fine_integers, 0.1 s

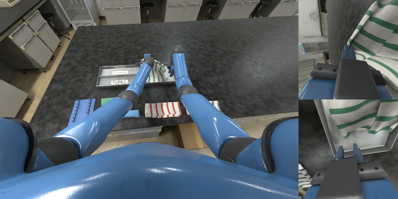R 726 -185 852, 10 1 -100, 98 16 10, 31. L 854 21 904, 86 7 -50, -50 -5 -86, 2. Base. Head 0 60. Camera 97 0 1489, 50 0 -87, 0 -100 0
72583,-18545,85239,19872,23464,1101,3129,85370,2083,90360,-16470,15006,-8707,229,0,0,0,7,10458

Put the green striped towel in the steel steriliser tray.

72557,-18146,84294,19090,24427,692,2429,85374,2070,90392,-16471,15000,-8712,322,0,1,0,12,10458
